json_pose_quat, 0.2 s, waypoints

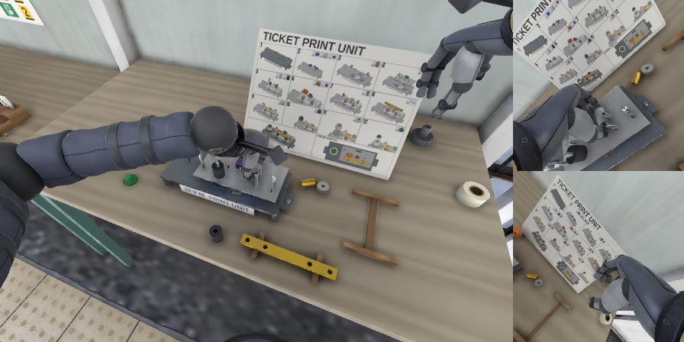R 485 -297 1135, 0 0 -100, 100 -9 0, 36, tips 15 21 125, 23 72 125, 6 73 125, -10 40 66, -21 39 59. L 515 -5 925, 0 0 -100, -89 46 1, 23, tips 15 -21 124, 15 -74 125, 6 -43 74, -10 -40 66, -21 -39 60. Base. Head 0 50. Camera 139 -11 1375, 64 1 -77, 0 -100 -1
{"right": {"position": [0.485, -0.297, 1.135], "rotation": [0.002, -0.737, -0.676, 0.000], "gripper": 0.036, "thumb": [0.015, 0.021, 0.125], "index": [0.023, 0.072, 0.125], "middle": [0.006, 0.073, 0.125], "ring": [-0.010, 0.040, 0.066], "little": [-0.021, 0.039, 0.059]}, "left": {"position": [0.515, -0.005, 0.925], "rotation": [0.001, 0.518, -0.856, -0.003], "gripper": 0.023, "thumb": [0.015, -0.021, 0.124], "index": [0.015, -0.074, 0.125], "middle": [0.006, -0.043, 0.074], "ring": [-0.010, -0.040, 0.066], "little": [-0.021, -0.039, 0.060]}, "base": [0.000, 0.000, 0.000], "head": [0.000, 0.873]}

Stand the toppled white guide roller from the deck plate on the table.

{"right": {"rotation": [0.003, -0.737, -0.676, -0.001], "gripper": 0.037, "thumb": [0.015, 0.021, 0.124]}, "left": {"gripper": 0.018, "thumb": [0.015, -0.025, 0.124], "index": [0.015, -0.070, 0.125], "middle": [0.006, -0.044, 0.075], "ring": [-0.011, -0.040, 0.066]}}
